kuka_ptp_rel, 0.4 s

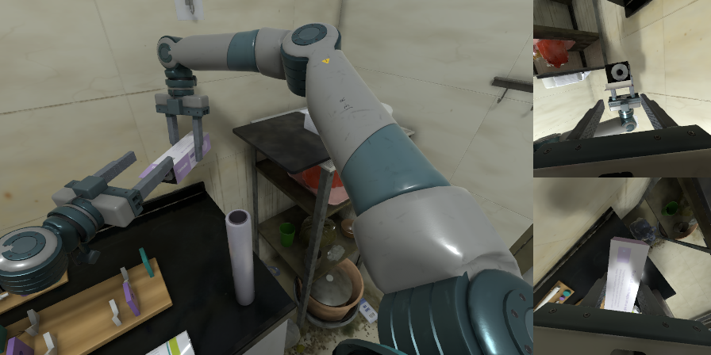R joints 115 30 -121 63 127 -88 79, 720 -279 1034, -11 14 -98, -81 -59 0, 57. L joints 96 23 -106 119 -19 -44 -68, 633 -158 1103, 59 -81 1, 81 59 0, 84. Torso joints 639. Base. Head -41 35. Camera 123 -59 1381, 61 -53 -58, -65 -76 0

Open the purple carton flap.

R: PTP_REL {A1 -2.64, A2 1.81, A3 -1.06, A4 3.63, A5 -2.97, A6 5.16, A7 0.23}
R: GRIP(54.2)
L: PTP_REL {A1 -0.24, A2 4.34, A3 -0.67, A4 5.62, A5 -1.01, A6 -1.40, A7 -0.82}
SET_torso({t1 2.4})
